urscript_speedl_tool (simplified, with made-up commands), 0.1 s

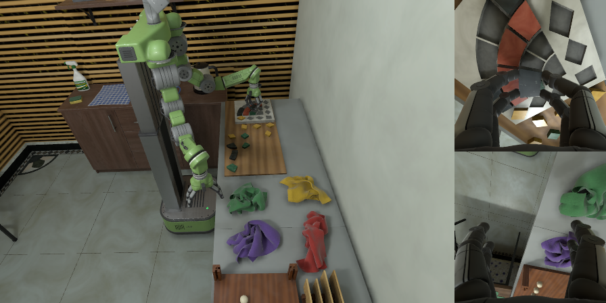R -159 950 740, 0 100 0, 96 0 28, 126, tips 18 -74 147, 18 74 147, -18 74 147, -18 -74 147. L 123 1051 1607, 0 100 -3, 80 -2 -60, 32, tips 18 24 146, 18 -24 146, -18 -24 146, -18 24 146. Base. Camera 1129, -4 68 74, 100 6 0

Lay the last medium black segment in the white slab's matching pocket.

right: speedl(in_tool([0.000, 0.000, 0.000, 0.00, 0.00, 0.00]), a=5)
right: rq_move(0)
right: set_thumb([0.000, 0.000, 0.000])
right: set_index([0.000, 0.000, 0.000])
right: set_middle([0.000, 0.000, 0.000])
right: set_ring([0.000, 0.000, 0.000])
left: speedl(in_tool([0.176, -0.185, 0.002, -0.41, -0.18, 1.20]), a=5)
left: rq_move(220)
left: set_thumb([0.000, 0.000, 0.000])
left: set_index([0.000, 0.000, 0.000])
left: set_middle([0.000, 0.000, 0.000])
left: set_ring([0.000, 0.000, 0.000])
set_base([0.000, 0.000, 0.00])
